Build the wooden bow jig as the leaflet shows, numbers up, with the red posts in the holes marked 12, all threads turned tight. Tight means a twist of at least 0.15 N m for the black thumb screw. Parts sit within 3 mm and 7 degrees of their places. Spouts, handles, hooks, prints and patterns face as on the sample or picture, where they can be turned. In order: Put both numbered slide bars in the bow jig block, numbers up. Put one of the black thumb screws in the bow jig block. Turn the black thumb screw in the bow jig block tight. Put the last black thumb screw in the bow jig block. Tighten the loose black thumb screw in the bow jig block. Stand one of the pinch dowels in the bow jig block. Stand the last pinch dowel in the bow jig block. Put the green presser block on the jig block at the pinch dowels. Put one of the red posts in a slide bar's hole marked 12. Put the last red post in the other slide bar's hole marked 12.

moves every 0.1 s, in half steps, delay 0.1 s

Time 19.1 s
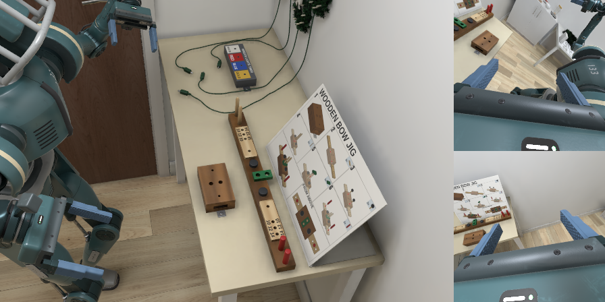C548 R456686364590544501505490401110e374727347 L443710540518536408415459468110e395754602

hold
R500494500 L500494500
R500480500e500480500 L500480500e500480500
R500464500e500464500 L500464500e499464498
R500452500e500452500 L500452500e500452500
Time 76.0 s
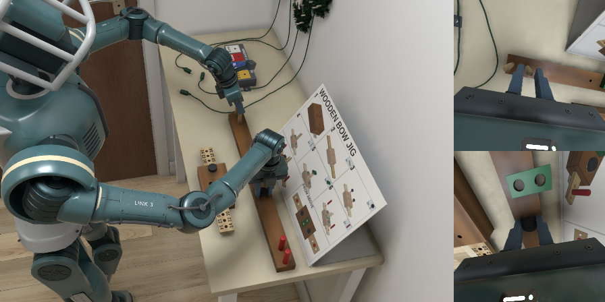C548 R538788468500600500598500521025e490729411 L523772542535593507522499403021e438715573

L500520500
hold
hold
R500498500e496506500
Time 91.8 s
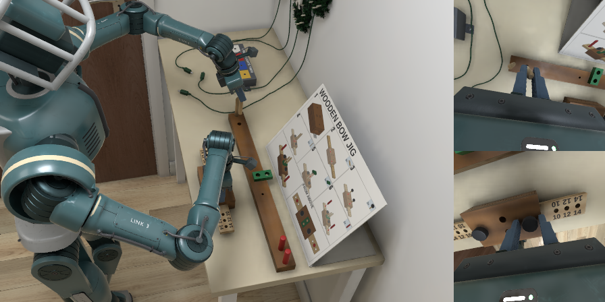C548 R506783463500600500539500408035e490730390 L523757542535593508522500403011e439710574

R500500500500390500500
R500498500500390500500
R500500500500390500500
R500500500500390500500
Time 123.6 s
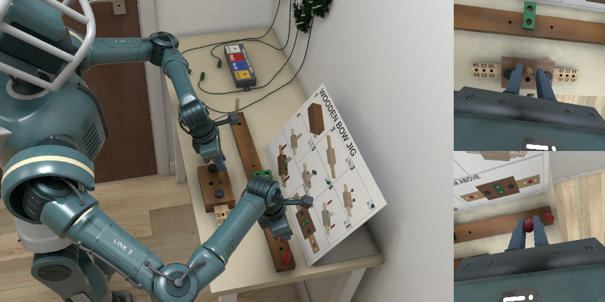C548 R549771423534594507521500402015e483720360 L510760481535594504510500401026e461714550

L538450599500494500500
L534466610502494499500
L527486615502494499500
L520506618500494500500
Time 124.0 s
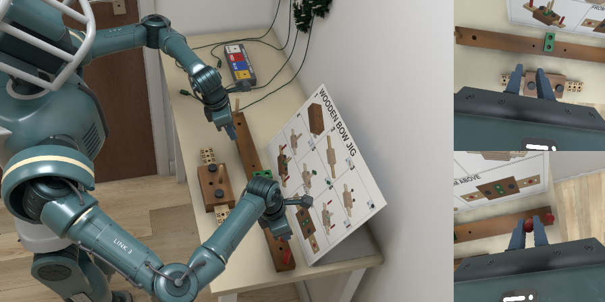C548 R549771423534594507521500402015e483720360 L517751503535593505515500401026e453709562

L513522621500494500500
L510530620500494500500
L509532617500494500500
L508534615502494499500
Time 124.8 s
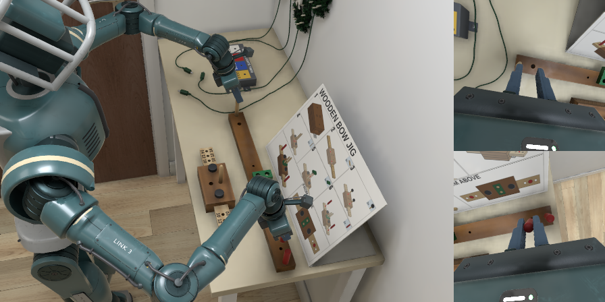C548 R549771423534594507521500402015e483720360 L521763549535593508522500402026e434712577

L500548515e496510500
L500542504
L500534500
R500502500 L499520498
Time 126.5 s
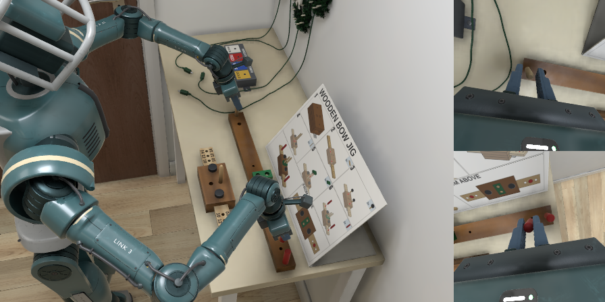C548 R548771423534594507521500402015e483720360 L521774552535593508523500403021e434715576

L500502500
hold
L500498500
L500486500
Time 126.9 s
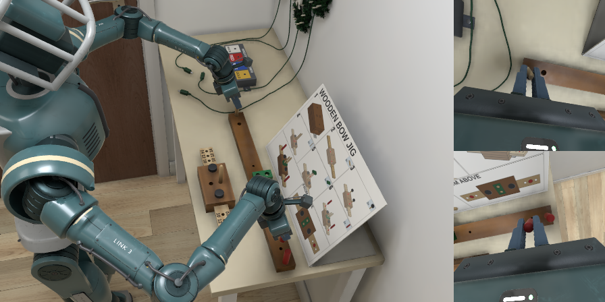C548 R548771423534594507521500402015e483720360 L521774552535593508523499403011e434715576

L502466499
L502446499
L500432496
L494438476
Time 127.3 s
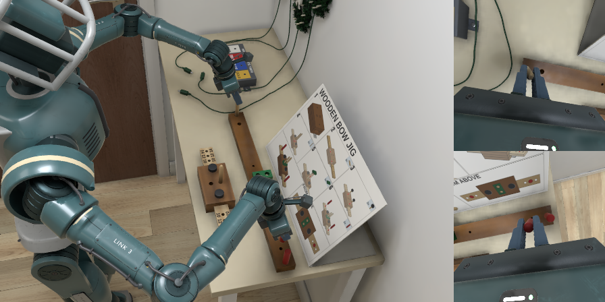C548 R548771423534594507521500402015e483720360 L521766552535593508523499403011e434712577

L487452451500502500500
L479476419500504500500
L473492396500506500500
L469502387500506500500
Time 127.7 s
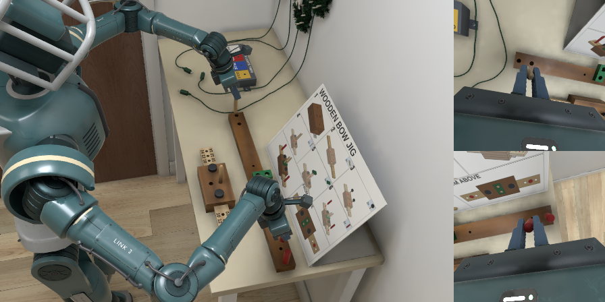C548 R548771423534594507521500402015e483720360 L518758539535593507521499402011e437711575

L470502384500506500500e542504470
L470502384501506502500
L469502387500506500500
L469502387498508501500
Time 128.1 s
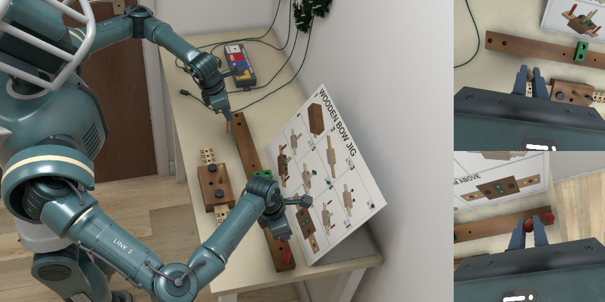C548 R548771423534594507521500402015e483720360 L512758515535593507517500401011e447713568

L470500389498508501500
L471500386500506500500
L469502387500506500500
L471506397500506500500
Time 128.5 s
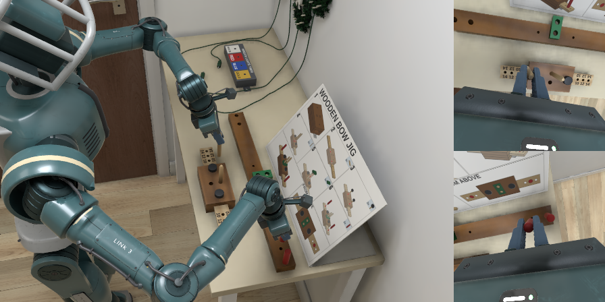C548 R548771423534594507521500402015e483720360 L505759490535593505512500401011e458715554

L477512414
R500500500 L486520449498502501500
L495526478498502501500
L500518496
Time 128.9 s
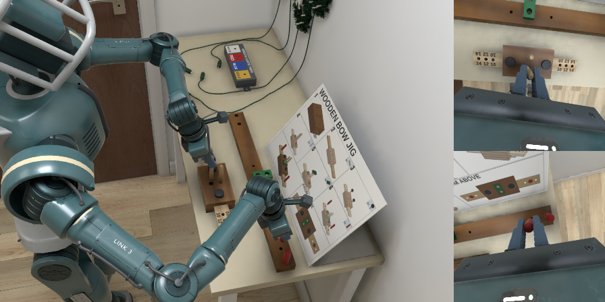C548 R548771423534594507521500402015e483720360 L501763475535594503510500400011e462719545

hold
hold
hold
L498502501
L499506503e501494502
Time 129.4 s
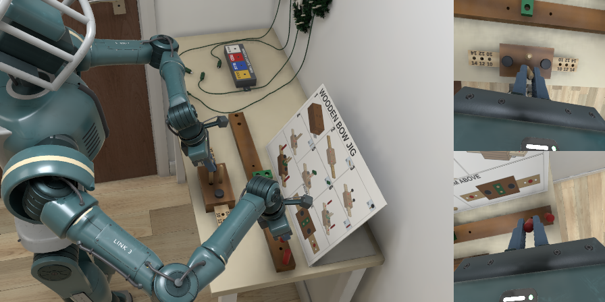C548 R548771423534594507521500402015e483720360 L501764475535594503509500400011e462719545

L501510502
L501512502
L500518500
L500522500
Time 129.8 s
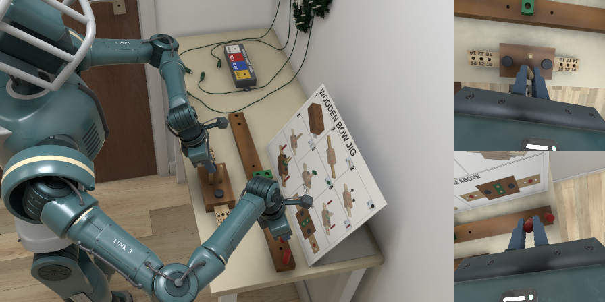C548 R548771423534594507521500402015e483720360 L501766475535594503509500400011e462719545

L498530501
L498538501501500502500
L498544501
L500550500
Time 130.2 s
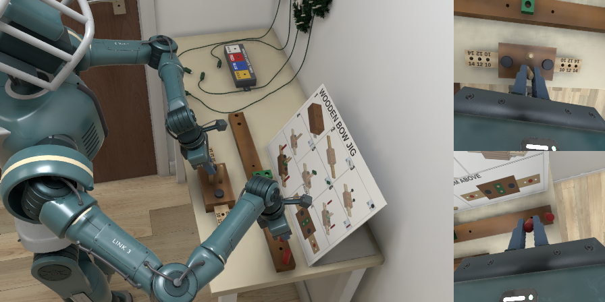C548 R548770423534594507521500402015e483720360 L501768475537593504510500400011e462721545

L500550500
L498548501
hold
hold
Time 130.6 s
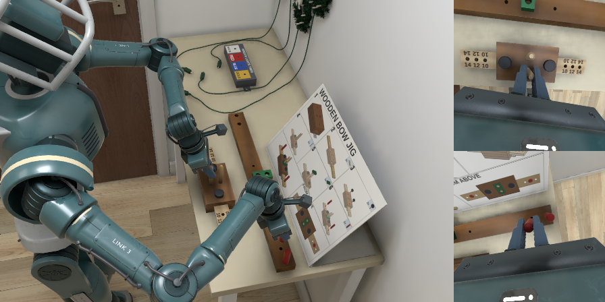C548 R548770423534594507521500402015e483720360 L502772475537593504510501400011e461722545

hold
L498532501
L498536501
hold
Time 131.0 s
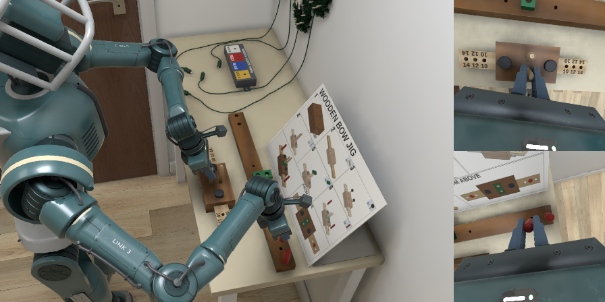C548 R548770423534594507521500402015e483720360 L502773475537593504510500400011e461723545

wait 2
L496524500
L496516502
L496510500
L496504500
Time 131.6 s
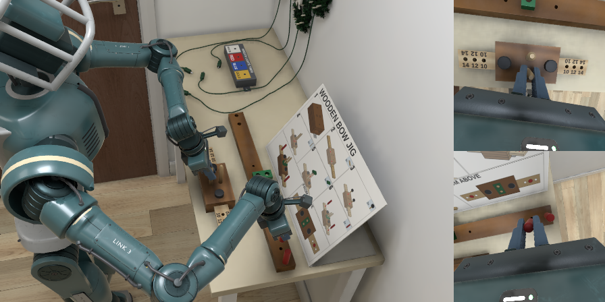C548 R548771423534594507521500402015e483720360 L502773475537593504510500400011e461723545

L496502500
L496502500500500504512
hold
hold
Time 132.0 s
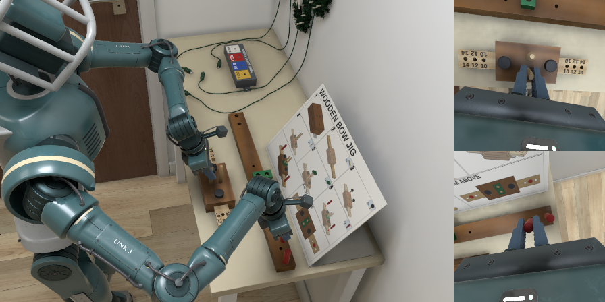C548 R548771423534594507521500402015e483720360 L501773475536593504510500400016e461723545

hold
L502498499
L502486499
L501470502
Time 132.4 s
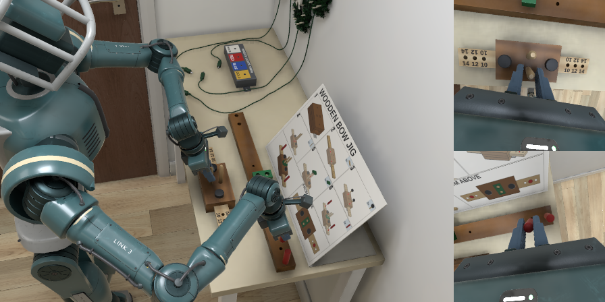C548 R548770423534594507521500402015e483720360 L501773475535594504510500400023e461722545

L501448502
L508436503500500500522
L534444507500498500500
L564466515501494502500
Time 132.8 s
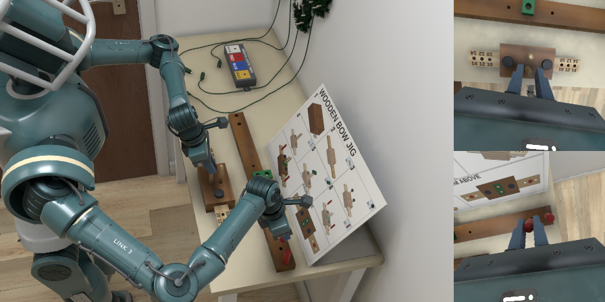C548 R548770423534594507521500402015e483720360 L503761476535594503510500400029e463717545

L589490523500490504500
L604502528500490504500
L608508530499490503500
L606512527501490502500
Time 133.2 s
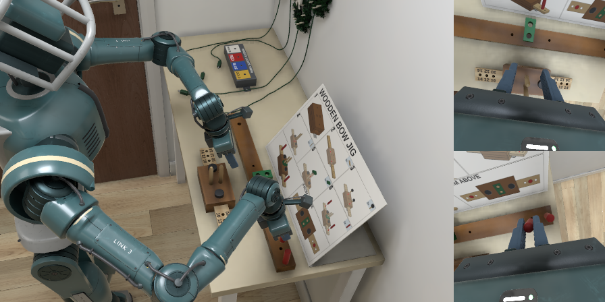C548 R548771423534594507521500402015e483720360 L525759482531595506517500401045e466714541

L589524523501490502500
L567534518500492500500
L538538511
L512534503
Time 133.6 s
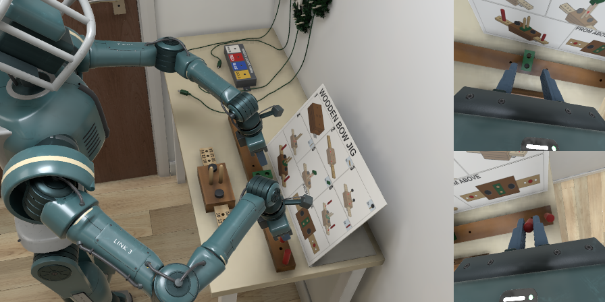C548 R548771423534594507521500402015e483720360 L539764485529595507523500403045e469714533

L502522499
L500508500
hold
hold
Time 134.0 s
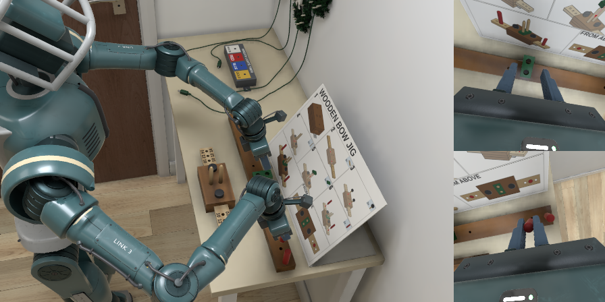C548 R548771423534594507521500402015e483720360 L539768485530595507522500403045e468716533

L498514501
L498528501500502500500
L498542501
L497550499
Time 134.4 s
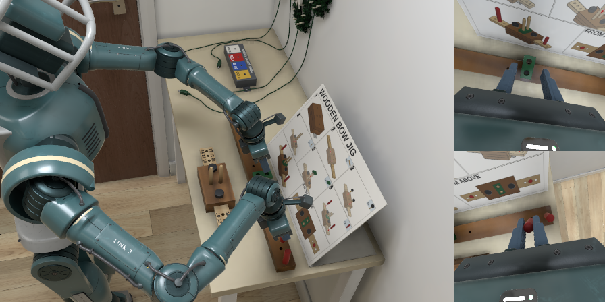C548 R548771423534594507521500402015e483720360 L539773486530595507522500402045e468718533

L497554499
L500550500497500499500
L497542499
L498532501
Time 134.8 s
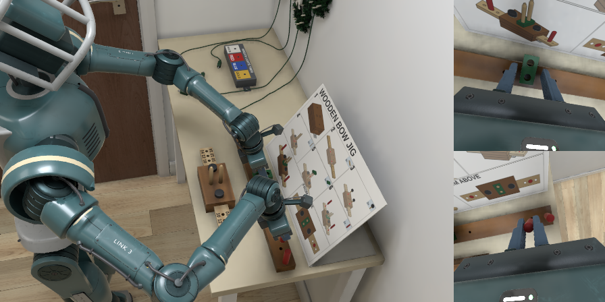C548 R548771423534594507521500402015e483720360 L539783486530595506522499402045e466723532

L500516500
hold
hold
L502500499502500499490
L504500498502500499460
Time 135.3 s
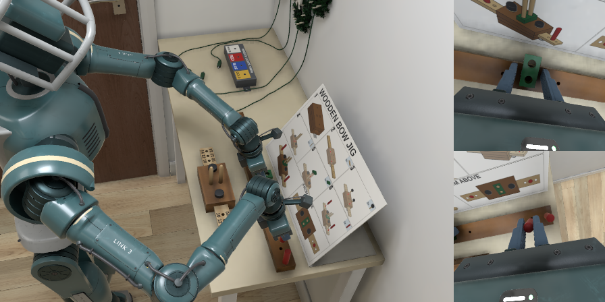C548 R548771423534594507521500402015e483720360 L539785486531595506522500402042e466724531

L504500498500500500460
L501500502500498500467
hold
L500496500
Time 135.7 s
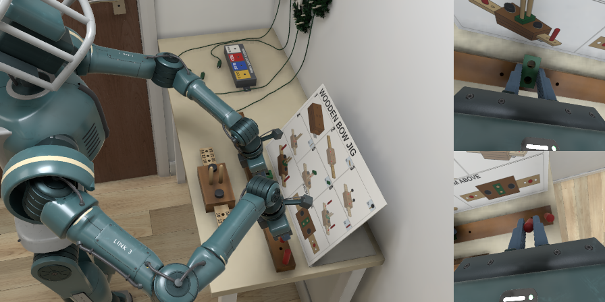C548 R548771423534594507521500402015e483720360 L539785486531595507522500403027e466724530

L500484500
L500466500
L500442500
L500424500
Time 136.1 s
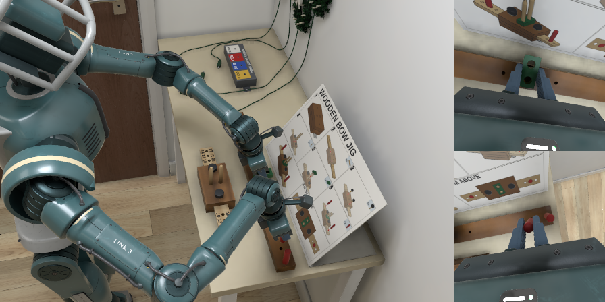C548 R548771423534594507521500402015e483720360 L539780486531595507523500403027e467721532

L497416499
L490416498
L465432491
L442448484
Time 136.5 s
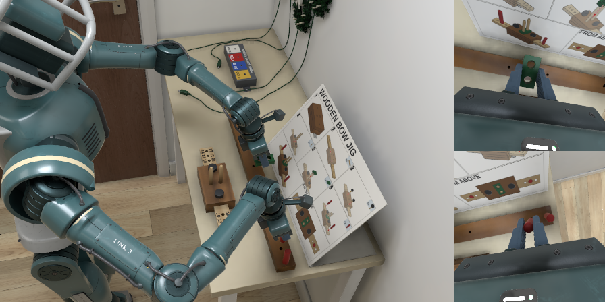C548 R548771423534594507521500402015e483720360 L537763485531595507522500403027e468713536

L426472481
L418488480
L416500479
L413502478501498502500
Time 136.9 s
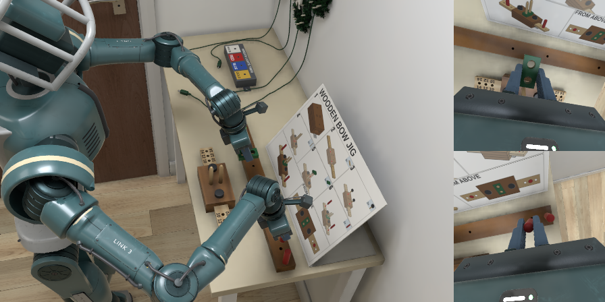C548 R548771423534594507521500402015e483720360 L519757480531595507522500402027e466714541

L418504478
L428508482
L453516488
L480520494
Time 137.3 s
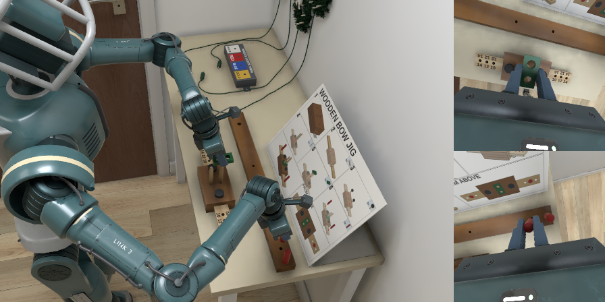C548 R548771423534594507521500402015e483720360 L505758477531595508523501403027e464716542

L494516496
hold
hold
hold
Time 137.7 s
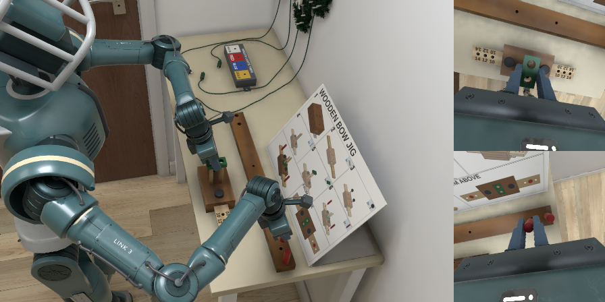C548 R548771423534594507521500402015e483720360 L504761476531595508523501403027e464717542

L501504502
L501506502498502501500
L500510500
L500512500
L500514500499500498500
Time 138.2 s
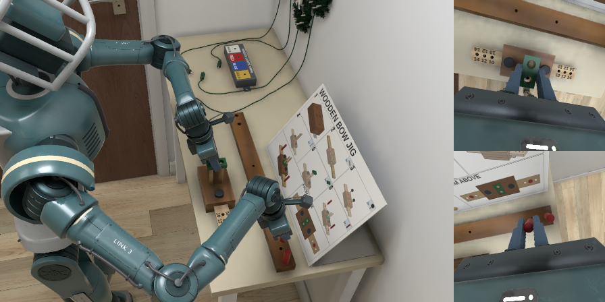C548 R548771423534594507521500402015e483720360 L504762476530595507522500402027e464718543

L500518500
L500532500
L500544500
L500552500
